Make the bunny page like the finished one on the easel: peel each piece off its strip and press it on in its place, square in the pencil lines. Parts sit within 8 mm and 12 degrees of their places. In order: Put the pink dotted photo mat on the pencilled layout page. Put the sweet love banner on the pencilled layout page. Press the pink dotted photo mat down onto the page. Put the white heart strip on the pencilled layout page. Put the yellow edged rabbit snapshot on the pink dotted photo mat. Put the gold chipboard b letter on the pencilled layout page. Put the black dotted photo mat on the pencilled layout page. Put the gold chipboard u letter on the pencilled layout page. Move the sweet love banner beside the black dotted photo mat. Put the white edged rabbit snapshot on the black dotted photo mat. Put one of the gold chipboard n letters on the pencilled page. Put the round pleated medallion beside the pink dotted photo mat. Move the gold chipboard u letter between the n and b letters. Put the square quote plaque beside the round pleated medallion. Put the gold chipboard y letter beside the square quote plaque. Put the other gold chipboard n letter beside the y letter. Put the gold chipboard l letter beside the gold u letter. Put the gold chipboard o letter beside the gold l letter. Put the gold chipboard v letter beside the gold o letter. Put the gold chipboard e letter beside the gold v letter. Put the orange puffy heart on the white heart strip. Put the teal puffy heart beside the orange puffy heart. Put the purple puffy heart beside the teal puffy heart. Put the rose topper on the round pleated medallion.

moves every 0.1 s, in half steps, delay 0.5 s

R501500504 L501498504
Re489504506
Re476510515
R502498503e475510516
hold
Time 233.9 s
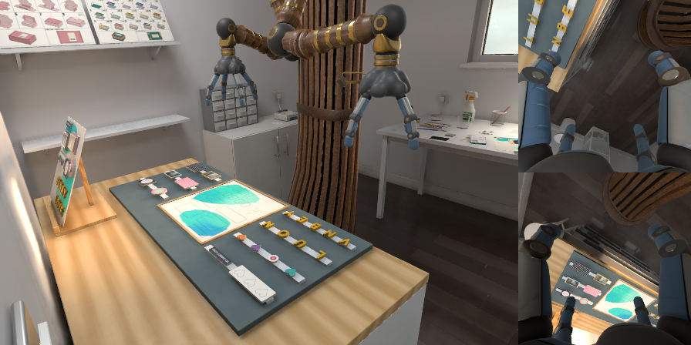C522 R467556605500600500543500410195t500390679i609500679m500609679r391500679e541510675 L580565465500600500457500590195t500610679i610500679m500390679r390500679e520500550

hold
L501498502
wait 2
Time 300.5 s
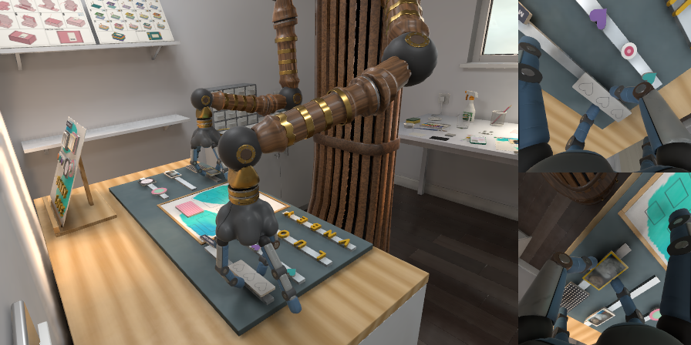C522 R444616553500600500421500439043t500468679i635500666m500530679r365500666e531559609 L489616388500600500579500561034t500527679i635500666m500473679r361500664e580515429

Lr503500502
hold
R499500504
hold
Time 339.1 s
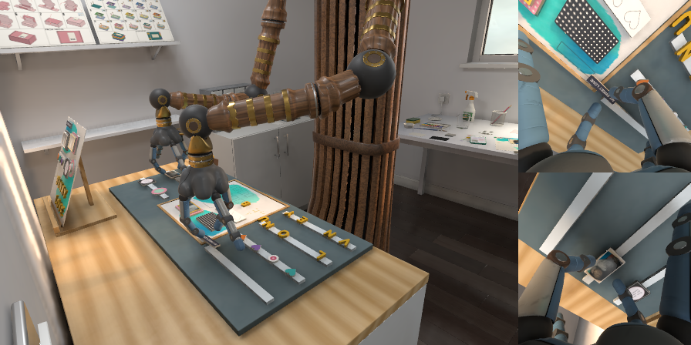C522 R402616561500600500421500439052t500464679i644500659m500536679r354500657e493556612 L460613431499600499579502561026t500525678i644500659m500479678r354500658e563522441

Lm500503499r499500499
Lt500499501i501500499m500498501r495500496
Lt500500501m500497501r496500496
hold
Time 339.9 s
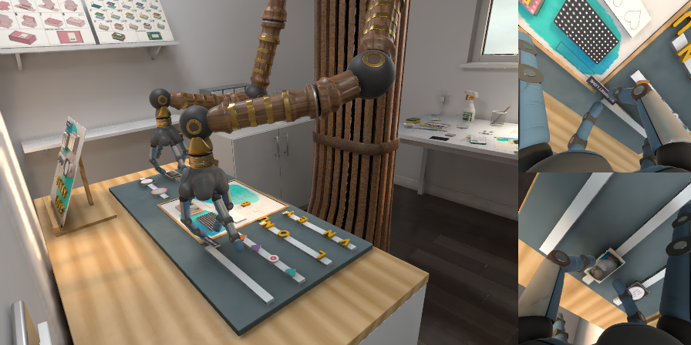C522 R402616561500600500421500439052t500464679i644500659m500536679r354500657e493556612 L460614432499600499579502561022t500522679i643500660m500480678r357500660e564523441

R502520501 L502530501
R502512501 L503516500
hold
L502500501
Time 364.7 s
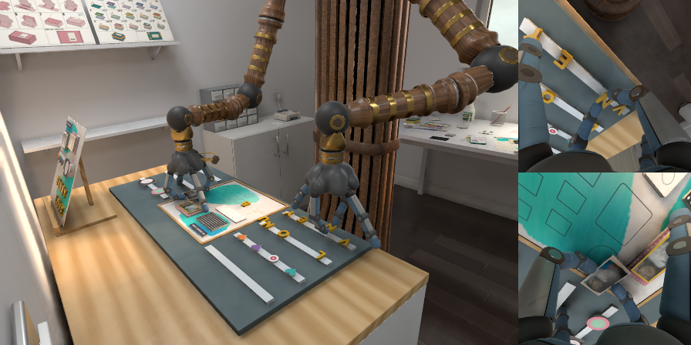C522 R433625507500600500414500449042t500468662i634500667m500530662r366500667e487552596 L540616432500600500579500561019t500520679i633500667m500481679r365500667e641525450

R500476503
R500478503i497500501
R500486503
Ri497500501
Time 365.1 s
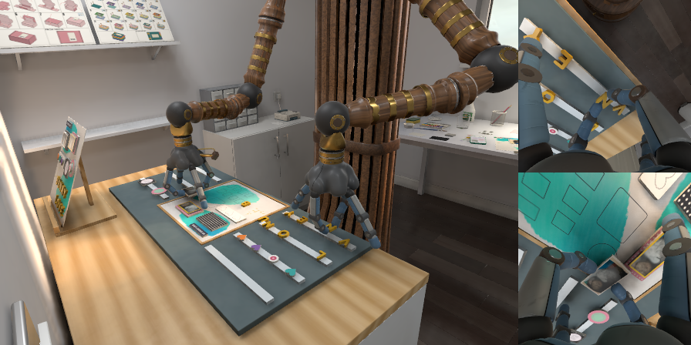C522 R433619507500600500414500449042t500468662i626500672m500530662r373500672e487552596 L540616432500600500579500561019t500520679i633500667m500481679r365500667e641525450

hold
hold
R502484497499498502500m500498499r499500499
R508472486499494502500t500501500i502500499
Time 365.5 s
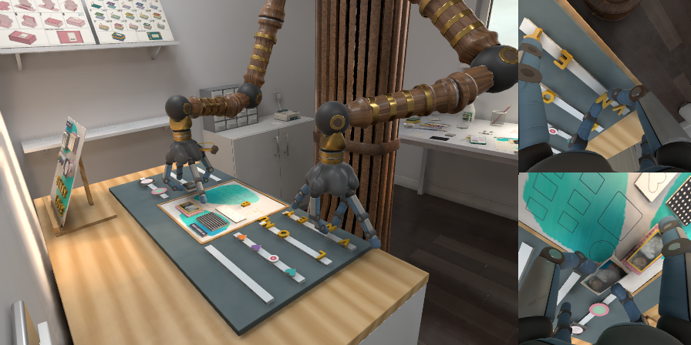C522 R433616507500600500414500449042t500468662i623500674m500530662r375500673e486552596 L540616432500600500579500561019t500520679i633500667m500481679r365500667e641525450

R523474460500492500500i504500498r498500498
R537482435500492500500i506500497m500499500
R545490421500492500500i506500497r497500498
R545494418500490500500i505500497r496500498e466474449
R545496418498490499500i504500497r496500498e467470444
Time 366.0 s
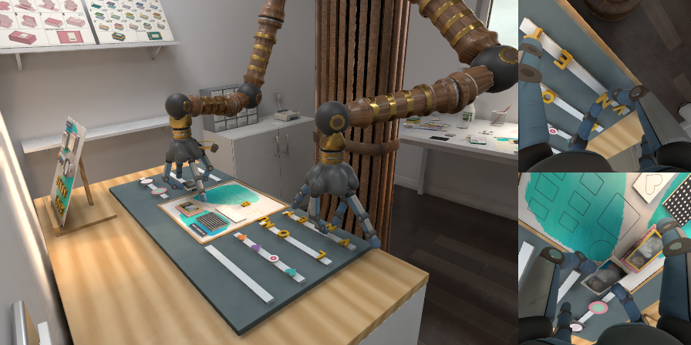C522 R433613505500600500415499447042t500468662i622500674m500530662r375500673e486552596 L540616432500600500579500561019t500520679i633500667m500481679r365500667e641525450

R545498418498492499500i504500498r497500498
R546500420i503500498r498500498
R545504421i502500499
R539510429i501500499r498500499
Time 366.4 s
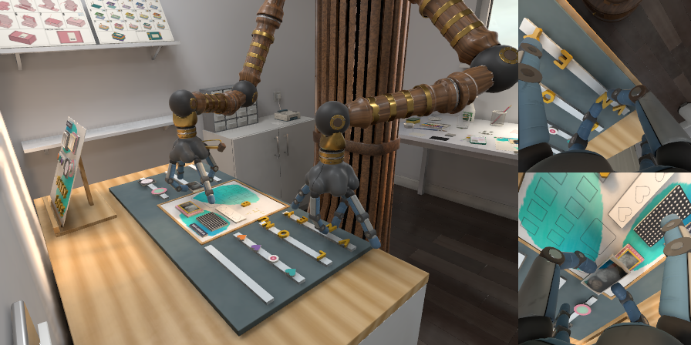C522 R442611489499600501419500442043t500468662i628500671m500531662r371500670e480547586 L540616432500600500579500561019t500520679i633500667m500481679r365500667e641525450

R534516443r498500499
R521518466
R508516486
R501510498
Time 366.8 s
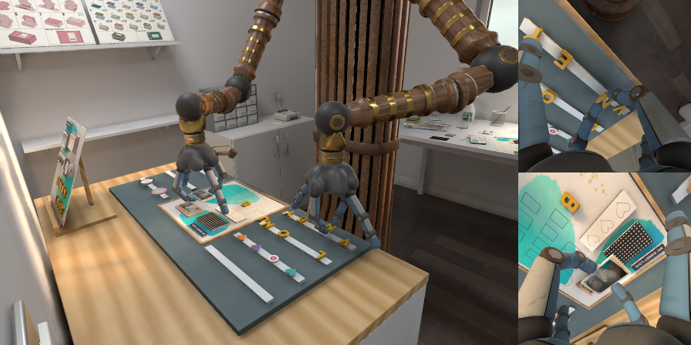C522 R452612471500600501421500439043t500468663i632500668m500531662r368500668e476540572 L540616432500600500579500561019t500520679i633500667m500481679r365500667e641525450

hold
R499498504497500500500
hold
hold
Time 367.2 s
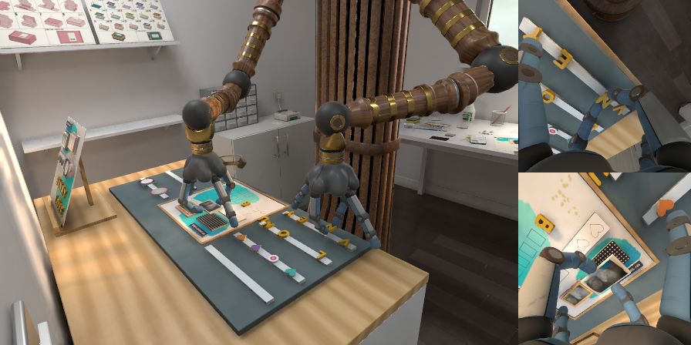C522 R457616461500600501421500439043t500468663i633500667m500531662r367500667e477537563 L540616432500600500579500561019t500520679i633500667m500481679r365500667e641525450

R502518504497500498500t500500499i501500499
R502534504495500496500i502500499m500499499r499500499
R501534506495500496500t500499500i503500498r498500498
R500522503t500501500i503500498r497500498
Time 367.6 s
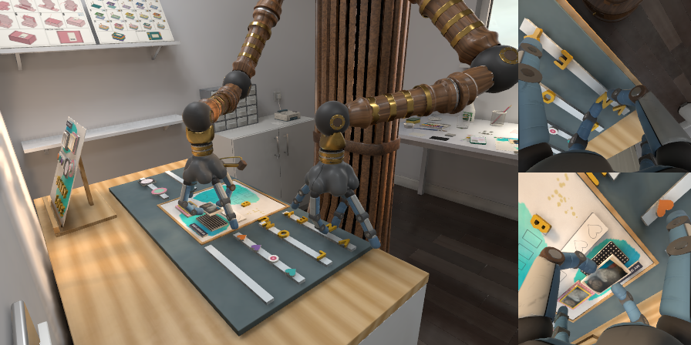C522 R457616461500600500421500439043t500468663i633500667m500531662r367500667e477537564 L540616433500600500579500561019t500520679i633500667m500481679r365500667e641525450

R501514506i502500498r497500498
R501510506t500501500
R499508504498500499500t500499500i500500501r502500501
R499504504i499500501m500501500
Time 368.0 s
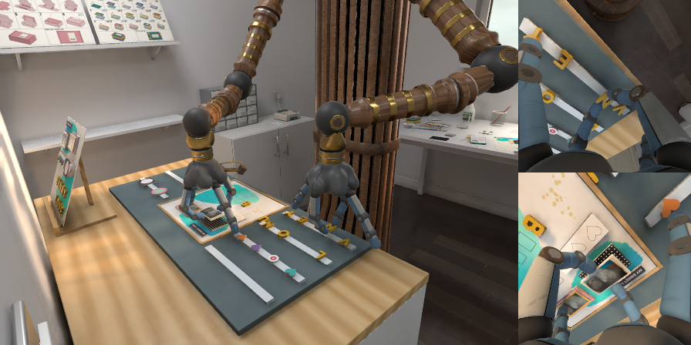C522 R457622461502600497421500439044t500467662i635500666m500531662r365500666e478538565 L540616432500600500579500561019t500520679i633500667m500481679r365500667e641525450

R501492506494500501500
R498480503494500505500i499500501
R480482487493500510500t500500501i499500500
R462490471492500514500t500501500i503500498m500501500r497500499e483480479
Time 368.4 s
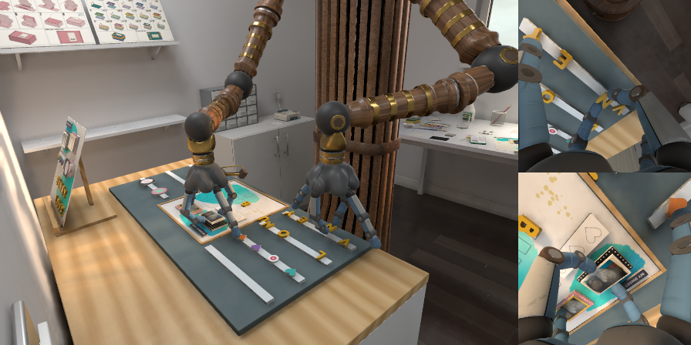C522 R457623461501600499421500439044t500467663i637500664m500531662r362500664e478537563 L540616432500600500579500561019t500520679i633500667m500481679r365500667e641525450

R468502476494500511500i506500495r494500496
R483508489i508500494m500502501r493500495
R494510498t500499500i506500495r496500496
R498510503i504500496r495500496
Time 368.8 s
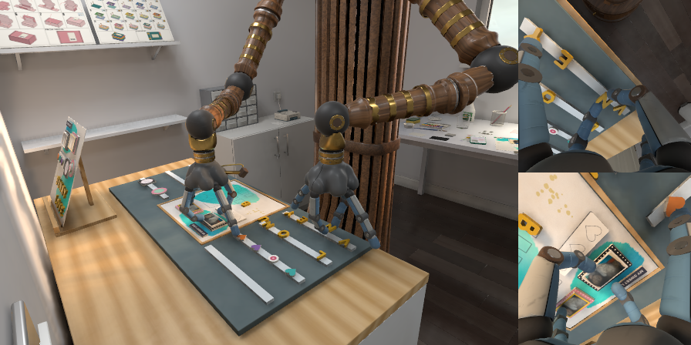C522 R455621460496600496421494439045t500466663i636500666m500532662r364500665e478538565 L540616433500600500579500561019t500520679i633500667m500481679r365500667e641525450

R501506506r495500496
Rt500499501i503500497r497500497
Rt500499502r497500497
Ri505500496r499500499
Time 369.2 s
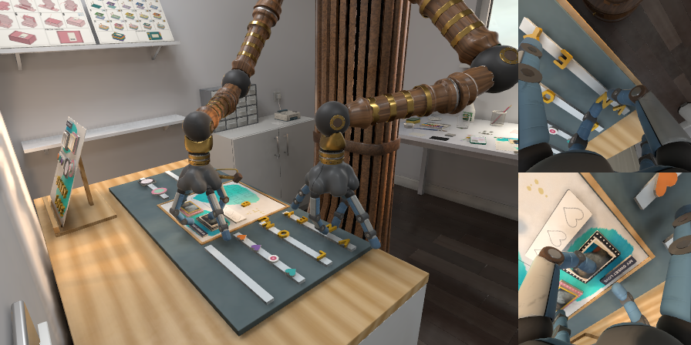C522 R450623456492599493421489439046t500467662i644500659m500533663r358500661e476536562 L540616432500600500579500561019t500520679i633500667m500481679r365500667e641525450

R500500503i505500496
R500486503t500498503
R502470504501500498500i501500499
R499458504507500490500t500499500i501500499
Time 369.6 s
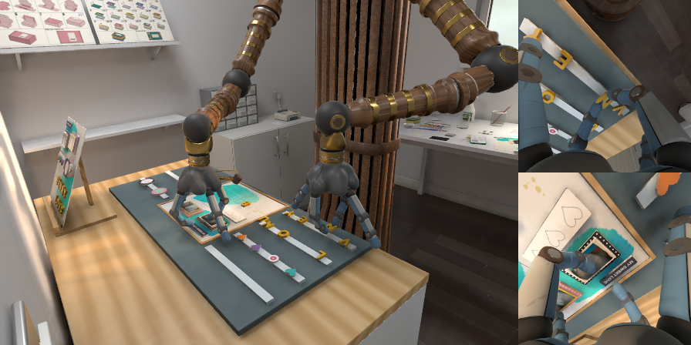C522 R450623456492599493421489439046t500468661i642500661m500533663r355500659e476536562 L540616432500600500579500561019t500520679i633500667m500481679r365500667e641525450

R499454502512500484500t500500499
R500454500510500490500t500501499
R502456501504500495500
R502472504
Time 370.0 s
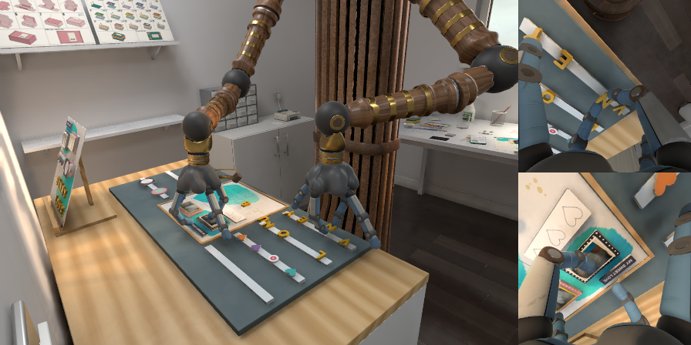C522 R450620456492600494421490439048t500466664i645500659m500533663r354500658e476536562 L540616432500600500579500561019t500520679i633500667m500481679r365500667e641525450

hold
hold
hold
Rt500499500
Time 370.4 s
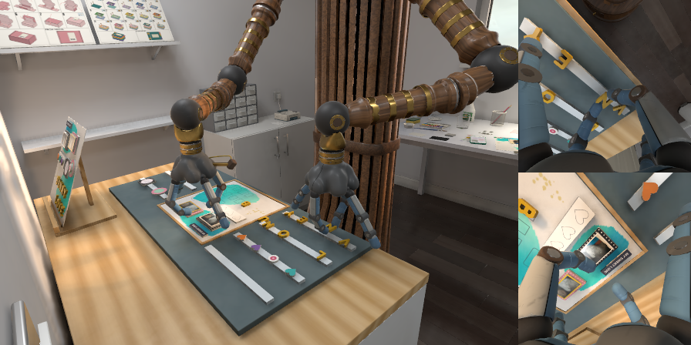C522 R450611456500600500421500439047t500466663i644500659m500533663r354500658e473532558 L540616432500600500579500561019t500520679i633500667m500481679r365500667e641525450

Rt500491507m500509507
Rt500468516m500533517
Rt500445517m500559517
Rt500439508m500559509
Rt500461500m500540500
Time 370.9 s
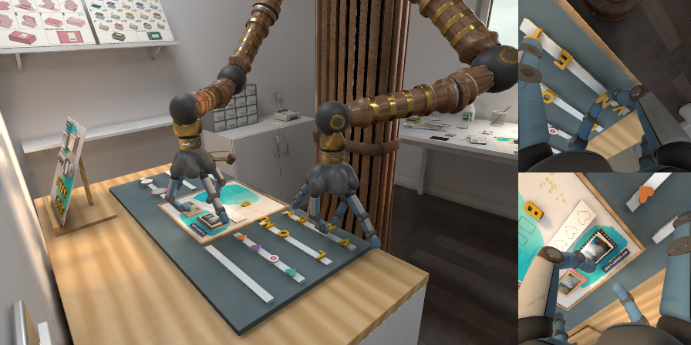C522 R450610456500600500421500439047t500467663i644500659m500533663r354500658e473531558 L540616432500600500579500561019t500520679i633500667m500481679r365500667e641525450

Rt500478496m500523496
Rt500491498
Rt500494499
R499498504t500503500m500499499
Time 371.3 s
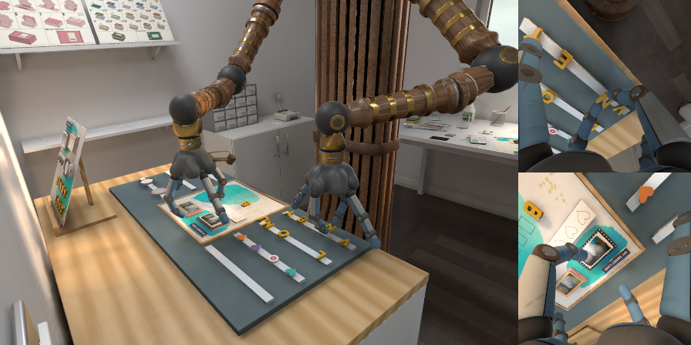C522 R450610456500600500421500439134t500423682i644500659m500577682r354500658e473531558 L540616432500600500579500561019t500520679i633500667m500481679r365500667e641525450

R492498514t500519500m500492500 L498486506
R481498528t500515500m500488500 L490472513
R466498544t500509499m500488500 L474472531
R456498557t500503500m500489500 L455480549
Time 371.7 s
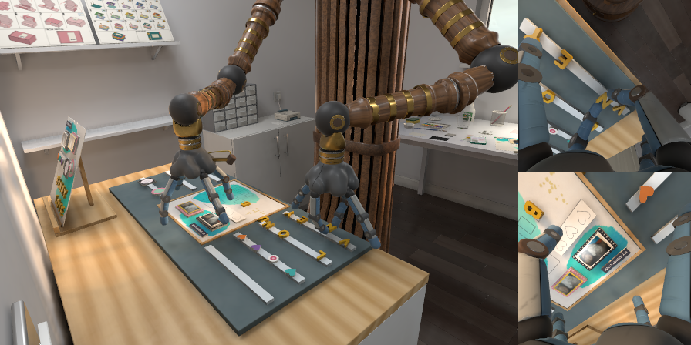C522 R450610456500600500421500439195t500390679i644500659m500609679r354500658e473531558 L540616432500600500579500561019t500520679i633500667m500481679r365500667e641525450

R453498565t500503500m500489500 L444488560
R450498565t500505500m500488500e484512541 L442494559
R451500564502500501500t500506500m500488500e485510539 L444498560
R453500562t500508500m500488500e489510537 L444498560
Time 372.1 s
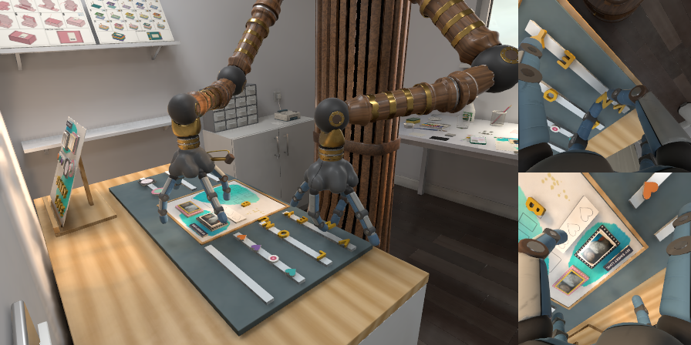C522 R447609460500600500421500439173t500406679i644500659m500599679r354500658e472534563 L538612434500600500579500561019t500520679i633500667m500481679r365500667e639525450

R454500563t500508500m500488500 L444498560
R454496563t500508500m500488500 L444498560
R453498565t500507500m500488500 L444498560
R450500565t500508500m500488500 L444498560
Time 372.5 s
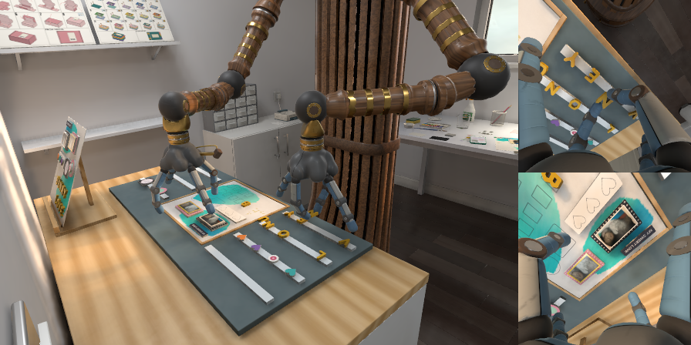C522 R436609473500600499421500439154t500411679i644500659m500585679r354500658e470538574 L526611446500600500579500561019t500520679i633500667m500481679r365500667e629531450

R451500564t500508500m500488500 L443500562
R454500563t500508500m500488500 L444500560
R451498564t500511500m500488500 L444498560
R451498564t500512500m500488500 L444498560
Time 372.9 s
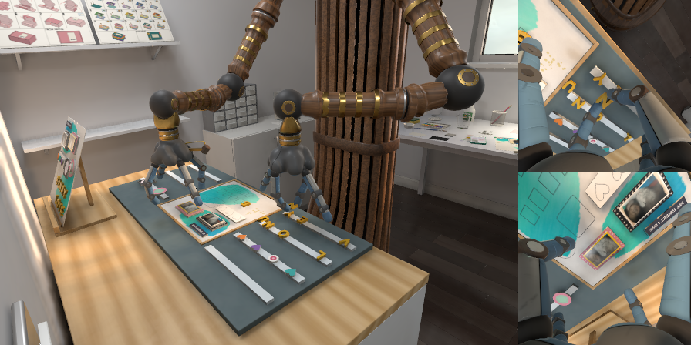C522 R425609488500600500421500438127t500422679i644500659m500569679r354500658e470541583 L512610460500600500579500561019t500520679i633500667m500481679r365500667e616537453

R454502563t500512500m500488500e487498527 L444498560
R455506562t500512500m500495500e487498527 L444500560
R455514559t500512500m500494500 L445500559
R460524555t500513500m500497500 L445500559e434506520
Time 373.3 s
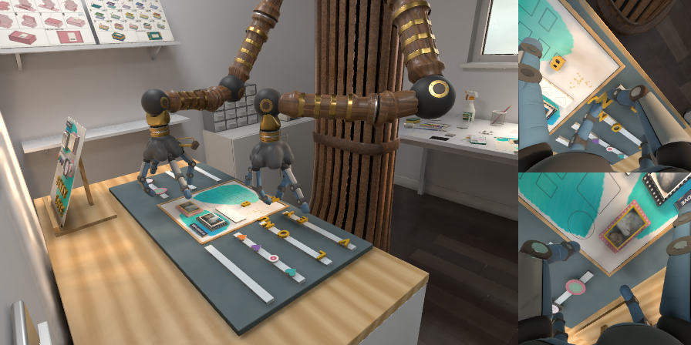C522 R415609499500600500421500438106t500431679i644500659m500556679r354500658e469543590 L501611471501600500579499561019t500520679i633500667m500481679r365500667e602542458

R474524538t500501499m500496499 L443500557
R489518517t500501499i499500501m500495498r504500504 L443504557
R499510504t500504500i502500498m500499500r499500500 L447512555
Rt500504500i501500499m500497500r501500501 L454518550
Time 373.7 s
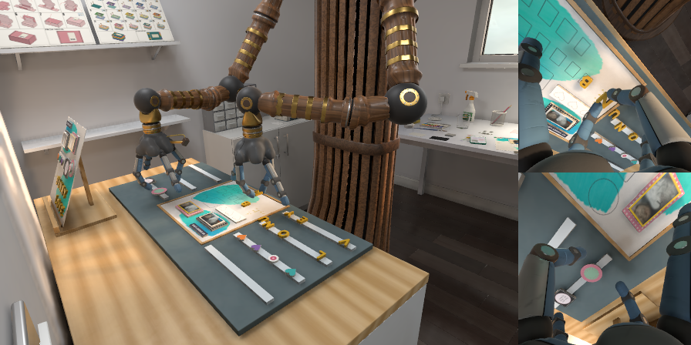C522 R405611513500600500421500438078t500446679i644500659m500545679r354500658e468544597 L488611484501600500579499561019t500520679i633500667m500481679r365500667e588546465

R503498500i499500501r502500501 L470520532
Rt500501500i502500498m500502500r499500499 L486518515e482496501
Rt500502500i503500497r496500496 L498510503
Rr495500496
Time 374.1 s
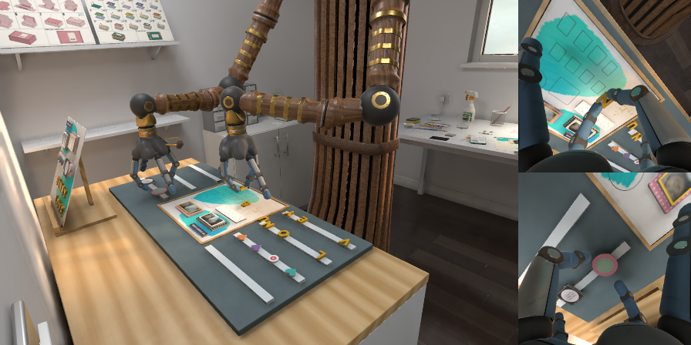C522 R400616519500600500421500439067t500453678i644500660m500540678r356500659e468544599 L476612497501600500579499561019t500520679i633500667m500481679r365500667e574546470

Ri504500497r495500496
Ri504500496
Ri502500498r499500499
Rr499500499
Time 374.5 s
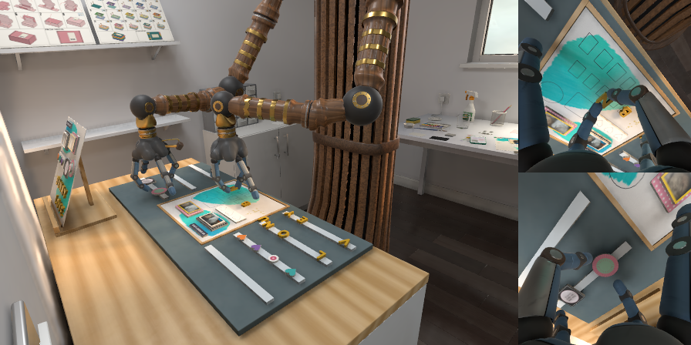C522 R399616519500600500421500439063t500457679i643500660m500540678r359500662e468544599 L470616503501600500579499561019t500520679i633500667m500481679r365500667e569546471

R503498500r498500498 L503500500
R504498498 L504500498
hold
hold
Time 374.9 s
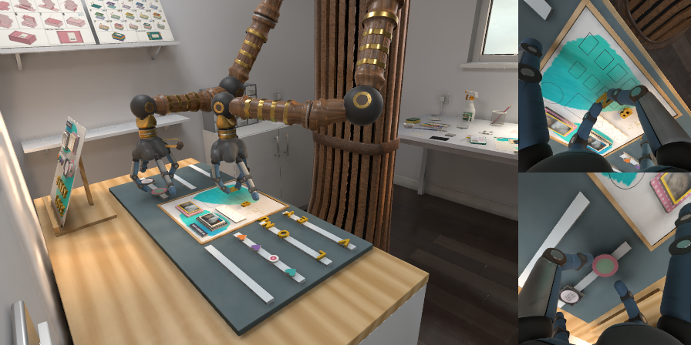C522 R400616519500600500421500439064t500458678i646500658m500542678r355500659e468544598 L470616503500600500579500561019t500520679i633500667m500481679r365500667e569546471

hold
R504510498 L501510498
R506522499 L501522498
R506524499 L503524500
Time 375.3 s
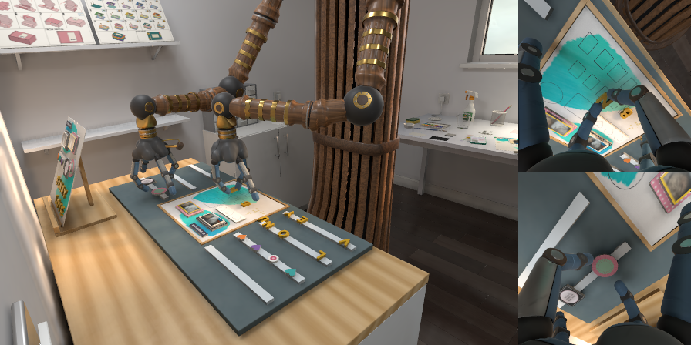C522 R400616519500600500421500439064t500458678i646500658m500542678r356500659e468544598 L470616503500600500579500561019t500520679i633500667m500481679r365500667e570546471

R503518500 L503518500
R503508500 L502508501
hold
hold
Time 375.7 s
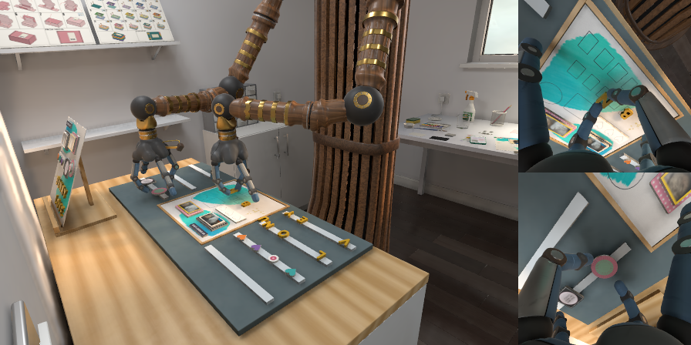C522 R400619519500600500421500439064t500458678i646500658m500542678r356500659e469544598 L470619502500600500579500561019t500520679i633500667m500481679r365500667e570546472

Rt500505500m500495500r498500498 Lt500498499m501502499
Rt500510500m500490500 Lt500501500m500501500
Rt500502499i498500502m500497499r500500499 Lm500499500
Rt500501499i494500505m500497499r501500501 Lt500502500m500498500
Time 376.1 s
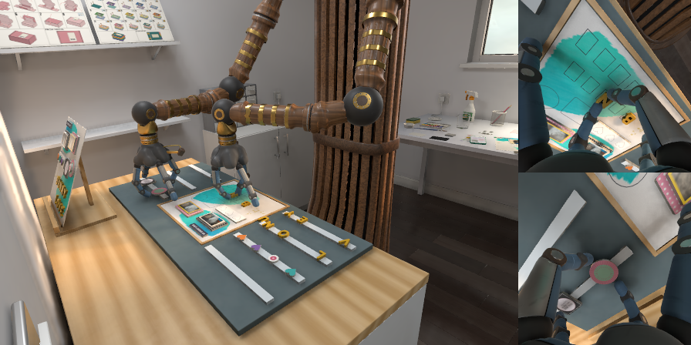C522 R400621519500600500421500439064t500458678i646500658m500542678r356500659e469544598 L470621502500600500579500561019t500520679i633500667m500481679r365500667e570546473

Rt500503499i494500505m500496499r502500501 L503500500t500502500m500497500
Ri495500504r501500500 Lt500503500m500496500
Ri495500504r501500501 Lt500506500i505500496m500492500r496500497
Ri495500504r505500504 Lt500507500i509500494r493500494
Lt500506500i510500493m500496500r491500493
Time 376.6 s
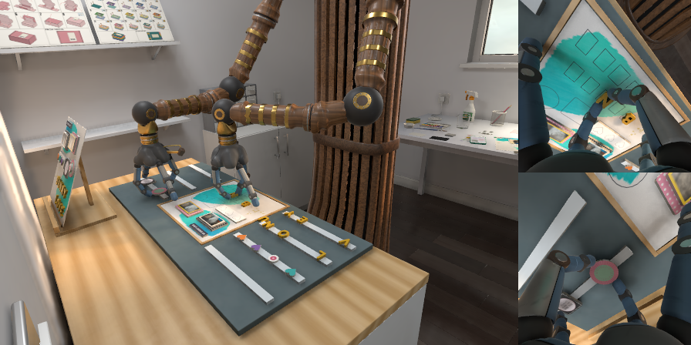C522 R400621519500600500421500439054t500462678i644500659m500537678r359500662e469544598 L470621502500600500579500561022t500521679i633500667m500480679r365500667e570546473

Ri497500502r502500502 Li507500495m500499500r493500494
R502496501r501500501 L503492500499500502500i503500497m500501500
R502492501 L504478501496500505500t500499499i502500498m500502499r499500499
R502484501r499500499 L495474494494500508500t500497499i499500500m500504498r500500499
